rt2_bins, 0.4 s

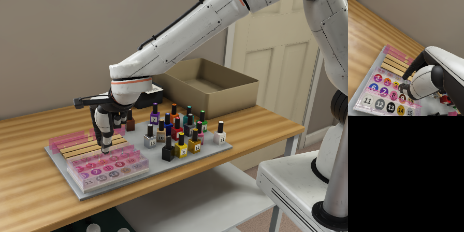R 388 554 89, 10 2 -99, 99 9 10, 4, tips 21 49 177, 22 87 179, 9 63 97, -14 57 86, -31 56 79. Camera -487 717 593, 83 -35 -43, -37 -93 4

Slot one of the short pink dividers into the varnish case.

0 171 154 134 128 128 128 255 128 128 128 128 126 128 128 128 131 128 128 131 128 128 130
